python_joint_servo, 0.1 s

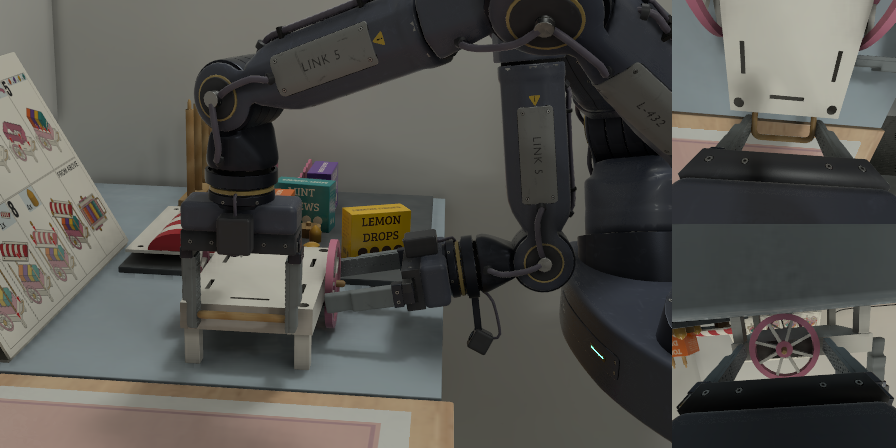R joints -49 68 -4 124 -121 86 -7, 454 -12 51, 97 -17 -19, 17 99 0, 110. L joints 2 50 23 75 -40 68 -66, 564 122 65, 0 0 -100, -99 17 0, 87. Torso joints 452. Base. Camera 546 1111 444, -7 -96 -28, -100 7 2
right.servo_j([-0.860, 1.190, -0.076, 2.164, -2.114, 1.493, -0.129])
right.gripper.move(0.110)
left.servo_j([0.026, 0.877, 0.401, 1.314, -0.701, 1.193, -1.154])
left.gripper.move(0.087)
torso.move(0.452)
base.move(0.000, 0.000, 0.000)

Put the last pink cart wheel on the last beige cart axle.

right.servo_j([-0.881, 1.169, -0.059, 2.186, -2.085, 1.503, -0.134])
left.servo_j([0.028, 0.876, 0.403, 1.315, -0.702, 1.193, -1.162])
left.gripper.move(0.102)
